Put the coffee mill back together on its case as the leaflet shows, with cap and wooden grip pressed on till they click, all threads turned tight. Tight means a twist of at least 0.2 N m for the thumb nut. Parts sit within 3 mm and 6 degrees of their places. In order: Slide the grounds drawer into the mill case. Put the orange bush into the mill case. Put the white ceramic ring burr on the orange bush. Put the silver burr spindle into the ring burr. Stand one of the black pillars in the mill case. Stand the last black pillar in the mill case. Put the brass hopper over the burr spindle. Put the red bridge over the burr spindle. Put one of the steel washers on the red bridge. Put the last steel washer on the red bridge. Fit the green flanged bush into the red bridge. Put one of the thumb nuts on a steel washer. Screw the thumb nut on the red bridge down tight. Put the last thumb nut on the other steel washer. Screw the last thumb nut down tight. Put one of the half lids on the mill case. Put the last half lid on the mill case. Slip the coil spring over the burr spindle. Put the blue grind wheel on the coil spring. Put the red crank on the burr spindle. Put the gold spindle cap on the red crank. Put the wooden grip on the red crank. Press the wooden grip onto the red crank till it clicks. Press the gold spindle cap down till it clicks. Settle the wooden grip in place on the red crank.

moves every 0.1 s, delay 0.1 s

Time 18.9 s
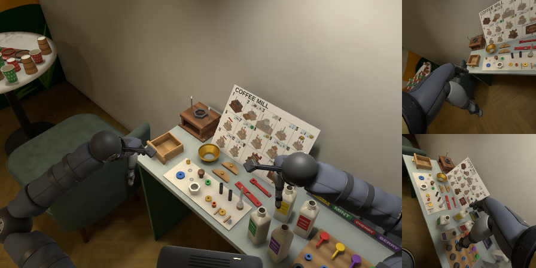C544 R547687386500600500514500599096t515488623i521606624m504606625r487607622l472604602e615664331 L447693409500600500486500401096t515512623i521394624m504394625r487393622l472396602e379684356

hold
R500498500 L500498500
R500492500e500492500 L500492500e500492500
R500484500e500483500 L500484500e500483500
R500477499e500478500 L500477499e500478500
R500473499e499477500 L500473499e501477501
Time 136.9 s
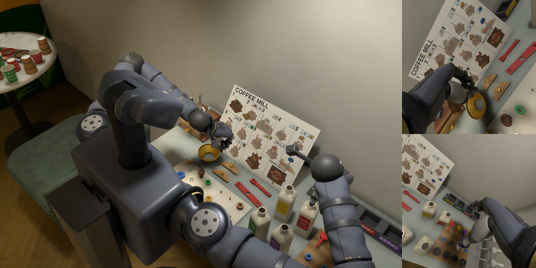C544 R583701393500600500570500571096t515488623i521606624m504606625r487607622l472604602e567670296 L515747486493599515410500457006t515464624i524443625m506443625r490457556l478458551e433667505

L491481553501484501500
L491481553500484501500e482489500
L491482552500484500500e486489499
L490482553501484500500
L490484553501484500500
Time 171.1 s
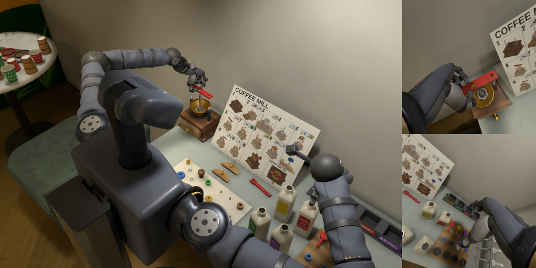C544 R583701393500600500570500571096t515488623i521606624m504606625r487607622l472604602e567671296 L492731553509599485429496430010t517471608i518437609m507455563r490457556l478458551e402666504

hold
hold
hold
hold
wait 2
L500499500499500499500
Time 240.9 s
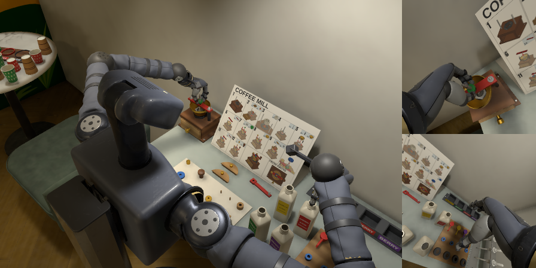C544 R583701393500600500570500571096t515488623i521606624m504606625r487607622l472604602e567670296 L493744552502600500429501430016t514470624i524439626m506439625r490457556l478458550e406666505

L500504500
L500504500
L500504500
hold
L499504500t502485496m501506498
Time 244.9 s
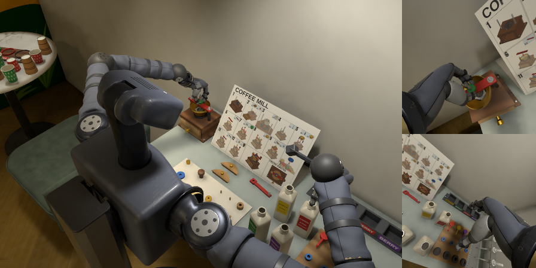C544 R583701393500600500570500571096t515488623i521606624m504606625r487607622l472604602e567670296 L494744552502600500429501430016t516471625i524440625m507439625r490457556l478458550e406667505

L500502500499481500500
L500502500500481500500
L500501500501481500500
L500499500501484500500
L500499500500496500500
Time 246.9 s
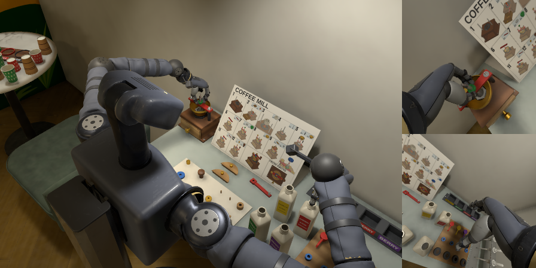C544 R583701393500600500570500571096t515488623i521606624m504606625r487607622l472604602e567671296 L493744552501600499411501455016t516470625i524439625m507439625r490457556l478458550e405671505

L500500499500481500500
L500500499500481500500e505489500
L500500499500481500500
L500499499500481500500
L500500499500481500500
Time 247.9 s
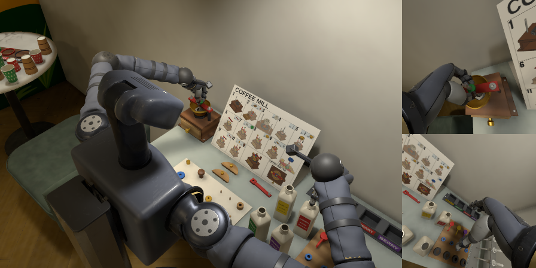C544 R583701393500600500570500571096t515488623i521606624m504606625r487607622l472604602e567671296 L493744552502600500460501409016t516470625i524439625m507439625r490457556l478458550e410667506

L501500500500517500500
L501500500500519500500
L500500500500519500500
L500500500500519500500e490508499
L500499500500519500500
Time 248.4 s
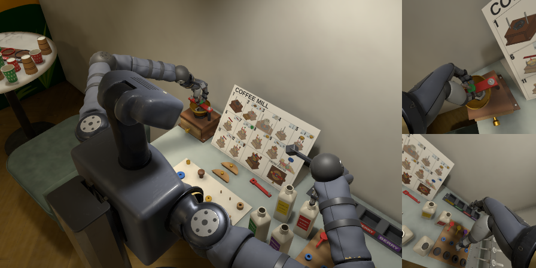C544 R583701393500600500570500571096t515488623i521606624m504606625r487607622l472604602e567671296 L494744552501600500436501423016t516470625i524439625m507439625r490457556l478458550e407666505

L500500500500519500500
L500500501500519500500
L500500501500519500500
L500500501500519500500
L499500500500516499500
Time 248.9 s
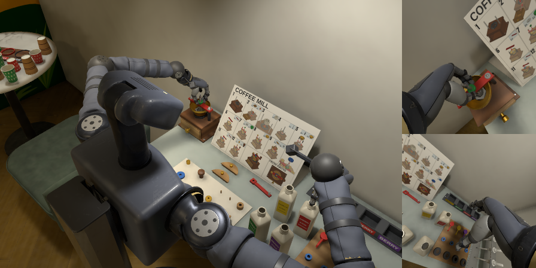C544 R583701393500600500570500571096t515488623i521606624m504606625r487607622l472604602e567671296 L494744552501600499414500449016t516470625i524439625m507439625r490457556l478458550e405671505

L499500500500503499500
L499500500500490500500
L500499500500483500500e502486500
L500500499500481500500
L500500499500481501500
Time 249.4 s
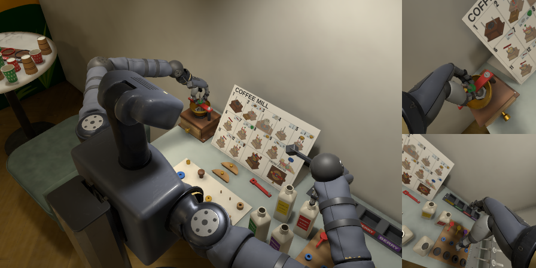C544 R583701393500600500570500571096t515488623i521606624m504606625r487607622l472604602e567671296 L493744552502600499414501449016t516470625i524439625m507439625r490457556l478458550e405670505

L500501499500483501500
L501500500500489500500
L500500500
Lt500484495i498508498
hold
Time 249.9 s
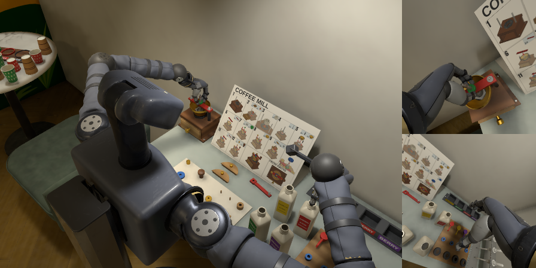C544 R583701393500600500570500571096t515488623i521606624m504606625r487607622l472604602e567670296 L494744552501600499429501430016t516470625i524439625m507439625r490457556l478458550e406667505

hold
hold
L500501500
hold
L500501500
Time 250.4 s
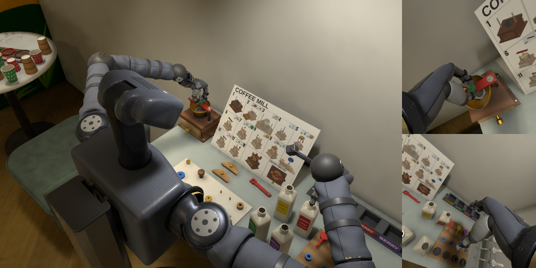C544 R583701393500600500570500571096t515488623i521606624m504606625r487607622l472604602e567670296 L493745552501600499429501430016t515470624i524439626m507439625r490457556l478458550e406667505

L500501500
hold
hold
hold
L500500499
hold
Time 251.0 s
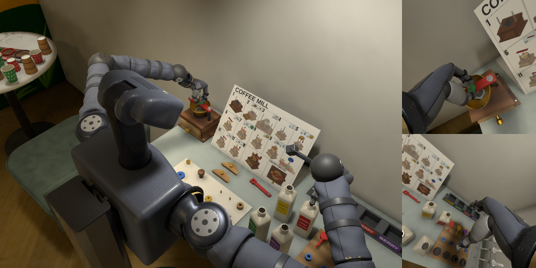C544 R583701393500600500570500571096t515488623i521606624m504606625r487607622l472604602e567670296 L493745552501600499429501430016t515470624i524439626m507439625r490457556l478458550e406668505

L500500500
hold
Lt502488497i499507498m499505498
Lt501496499i499502499m500502499
Lt500501500i500499500m500499500
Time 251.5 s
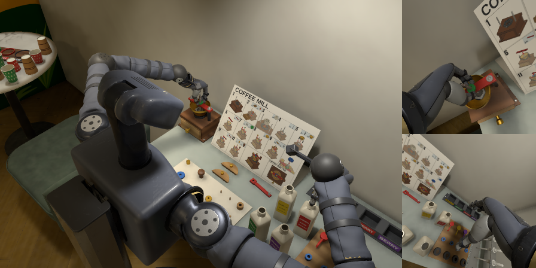C544 R583701393500600500570500571096t515488623i521606624m504606625r487607622l472604602e567670296 L493745552501600499429501430016t515470624i524439626m506439625r490457556l478458550e406668505

Lt499502500i500498500m501498500
Lt499503500i500497500m500497500
Lt500504500i500496500m500496500
Lt500507500i499491500m500492500r500502504l500502504
Lt500504500i499493500m500494500l500501503
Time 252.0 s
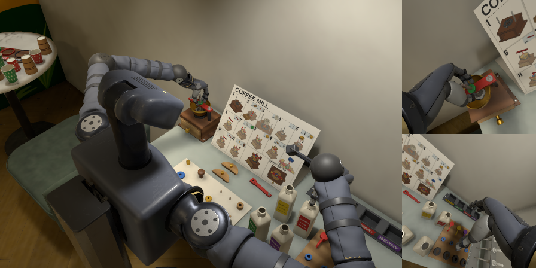C544 R583701393500600500570500571096t515488623i521606624m504606625r487607622l472604602e567670296 L493745552501600499429501430025t515475625i524434626m507434626r490457556l478458551e406668505

Li500496499r500502507l501502506
Li500500499r500500504l501501502
Lr500500504l500500502
Ll500500502
L500499500r500500502
L500496500r500500502
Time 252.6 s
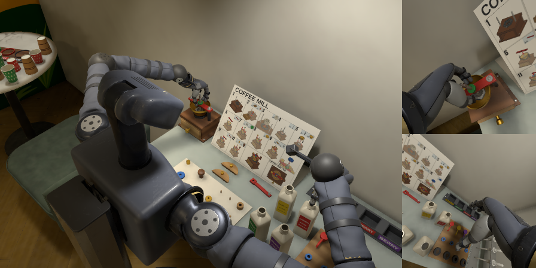C544 R583701393500600500570500571096t515488623i521606624m504606625r487607622l472604602e567670296 L493745552501600499429501430034t515478625i524429625m507429626r490459564l478460556e406668505

L500492500l501500502
L500486500r500501501
L499482500
L499482500
L500486500
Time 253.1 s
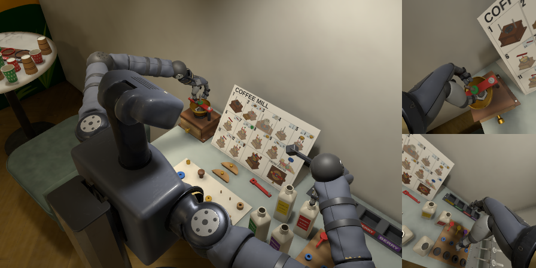C544 R583701393500600500570500571096t515488623i521606624m504606625r487607622l472604602e567670296 L493740552501600499429501430034t515478625i524429625m507429626r490460566l479461559e405666505

Le500494499
hold
hold
hold
hold
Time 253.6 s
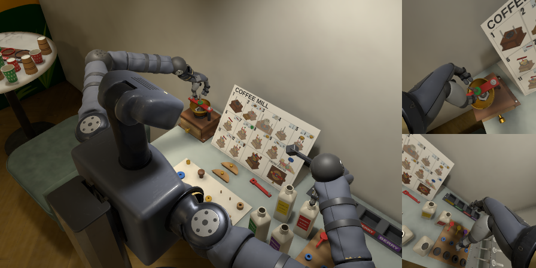C544 R584701393500600500570500571096t515488623i521606624m504606625r487607622l472604602e567671296 L494736552501600499429501430034t515478625i524429625m507429626r490460566l479460559e405664504

L500492498t500501500i500499500m499498500
L500483495501502500500
L501478486501506500500
L501479475500510500500
L502486462500515500500
L503496451500520500500
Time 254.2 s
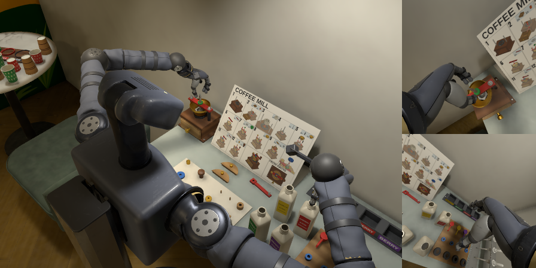C544 R583701393500600500570500571096t515488623i521606624m504606625r487607622l472604602e567671296 L494728546502600500423501436036t515479625i524428625m506427626r490460566l479460559e401662503

L504504446499522500500e488501497
L504509446499523501500e492500498
L504514446500523501500e498503500
L504516446500523500500e498504500
L503517446500522500500
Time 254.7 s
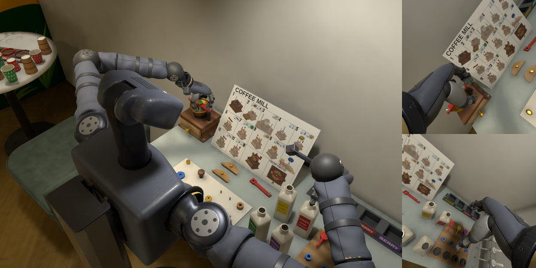C544 R583701393500600500570500571096t515488623i521606624m504606625r487607622l472604602e567670296 L496731518500600500404500471036t515479625i524428625m506427626r490460566l479460559e395663502

L503518447499522500500
L504519447499522500500
L504520448499522500500
L504520448500521500500e521505505
L503521448500521500500e525504505
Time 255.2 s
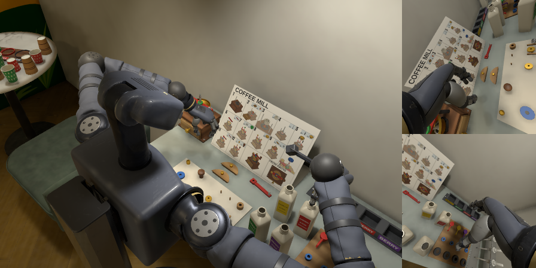C544 R583701393500600500570500571096t515488623i521606624m504606625r487607622l472604602e567671296 L498740490500600500401500512036t515479625i524428625m506427626r490460566l479460559e400666504

L503522449500521500500e529506505
L503523449500521500500e531508505
L503523449500521500500e534511504
L503525451500521500500e538513502
L503525455499519500500e538515500
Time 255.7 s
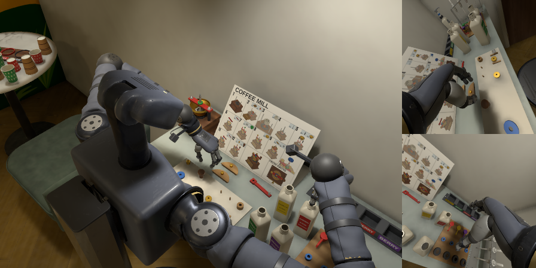C544 R583701393500600500570500571096t515488623i521606624m504606625r487607622l472604602e567671296 L500753462500600501413500549036t515479625i524428625m506427626r490460566l479460559e416669506

L503525460499516500500e536514499
L502524470500512500500
L501523481500508500500
L500520491500504499500
L499515497
